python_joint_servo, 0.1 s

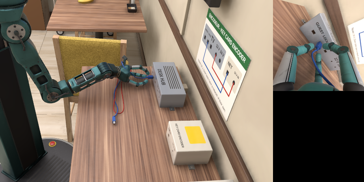R joints -56 9 100 21 -50 51, 417 463 42, 80 56 -21, 58 -65 49, 30, tips 0 -24 152, 20 11 152, -20 12 152. Torso joints 572. Base. Camera 887 -583 855, -35 70 -62, 87 49 7
arm.servo_j([-0.976, 0.154, 1.740, 0.371, -0.874, 0.890])
arm.gripper.move(0.030)
arm.move_thumb(0.000, -0.024, 0.152)
arm.move_index(0.020, 0.011, 0.152)
arm.move_middle(-0.020, 0.012, 0.152)
torso.move(0.572)
base.move(0.000, 0.000, 0.000)

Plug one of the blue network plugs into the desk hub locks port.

arm.servo_j([-0.983, 0.141, 1.741, 0.367, -0.861, 0.892])
base.move(0.000, 0.000, -0.001)
